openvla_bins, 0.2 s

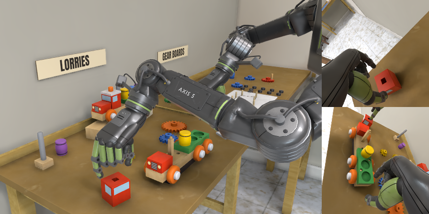R 147 22 920, -2 94 34, -90 14 -42, 27, tips 15 17 124, 15 76 125, 6 43 74, -10 40 66, -22 39 59. L -106 136 684, -1 94 34, 74 -22 64, 40, tips 15 -9 124, 15 -85 126, 7 -44 74, -10 -40 66, -22 -39 60. Base. Camera 1244, 1 -94 -34

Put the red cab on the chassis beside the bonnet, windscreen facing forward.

153 128 160 127 126 126 73 128 128 128 128 128 128 128 128 128 128 128 128 128 128 128 128 128 128 128 128 128 106 128 128 128 128 128 128 128 128 128 128 128 128 128 128 128 128 128 128
